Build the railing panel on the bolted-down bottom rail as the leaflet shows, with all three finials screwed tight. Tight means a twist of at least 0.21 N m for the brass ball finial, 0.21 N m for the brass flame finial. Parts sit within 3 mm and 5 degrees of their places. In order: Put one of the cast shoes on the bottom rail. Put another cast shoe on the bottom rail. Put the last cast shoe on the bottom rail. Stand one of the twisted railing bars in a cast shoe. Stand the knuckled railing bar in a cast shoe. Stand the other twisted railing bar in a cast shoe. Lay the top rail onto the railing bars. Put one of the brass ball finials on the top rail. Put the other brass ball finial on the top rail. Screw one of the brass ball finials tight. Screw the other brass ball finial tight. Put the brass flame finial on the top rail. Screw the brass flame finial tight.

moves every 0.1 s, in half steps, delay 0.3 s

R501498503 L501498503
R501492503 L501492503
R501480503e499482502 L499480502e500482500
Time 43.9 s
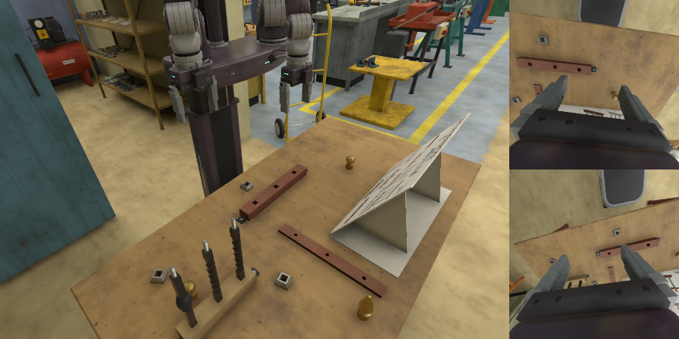C537 R457585425500600501573499569094e450467459 L529598461500600500573500568094e522482499

R498466504e501466498 L499468502e501468498
R498462504e501462494 L501464503e502462496
R500472504e502472496 L500472504e501472498
R501488503
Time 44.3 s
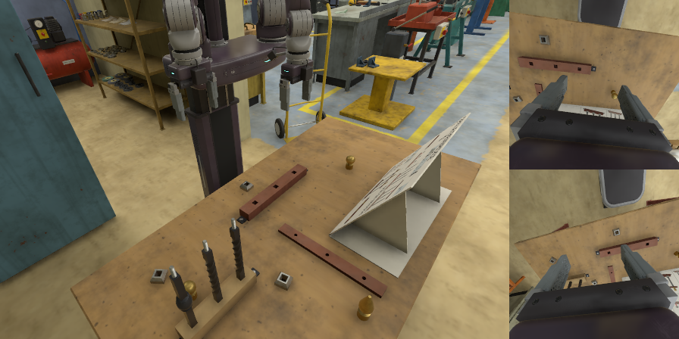C537 R457581425500600501573499569094e450464460 L529594461500600500573500568094e522479499

hold
hold
hold
hold
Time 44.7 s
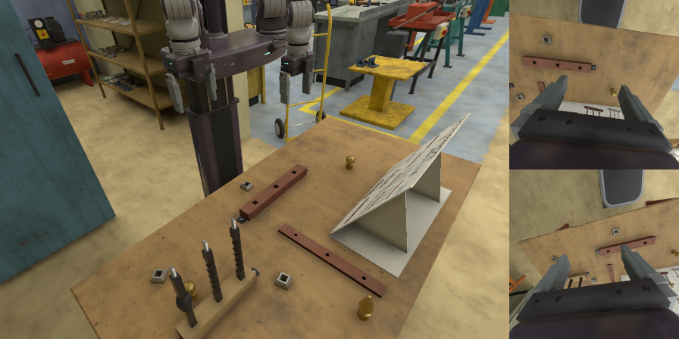C537 R457577425500600501573499569094e450460459 L529590461500600500573500568094e522475499

B500497502
B501490508
B502479515
B504469522
B505460529
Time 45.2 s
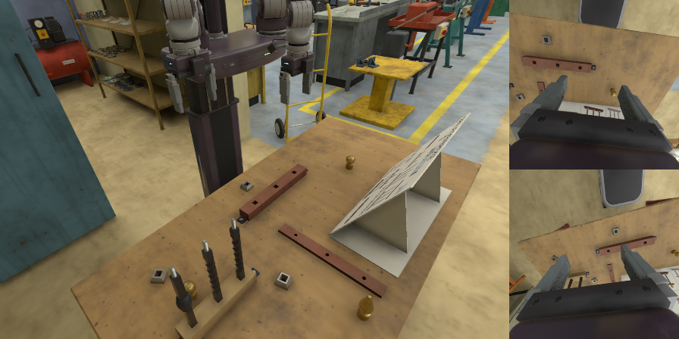C537 R457577425500600501572500569094e449460458 L529590461500600500573500569094e521475498

B506453535
B507446539
L500498500 B508442543
B509440545
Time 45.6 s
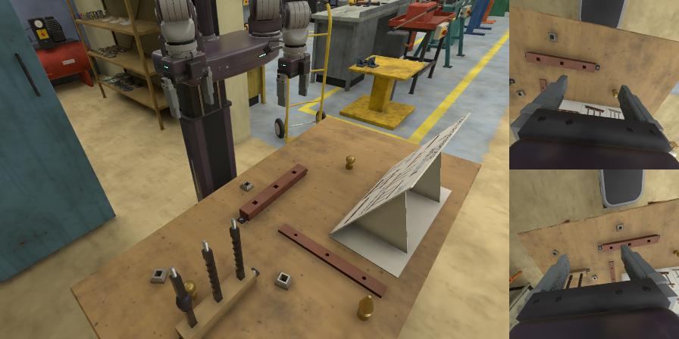C537 R455577415500600501568500573094e446460448 L525590456500600499568500573094e515475492

B509439545
B508439544
B508442543
B507446540
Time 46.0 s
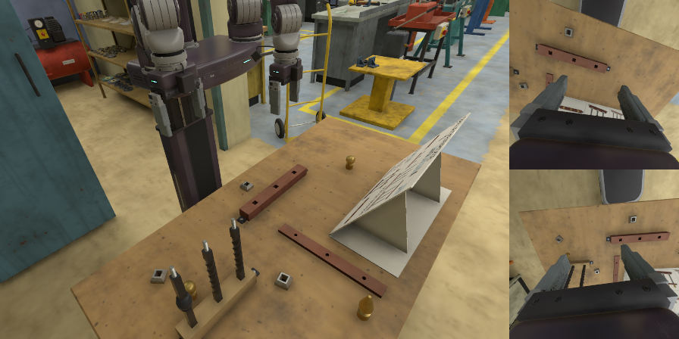C537 R454577390500600501557499582094e440460419 L517590441500600500557500582094e501475474

B506453535
B505461529
B504469523
B503478516
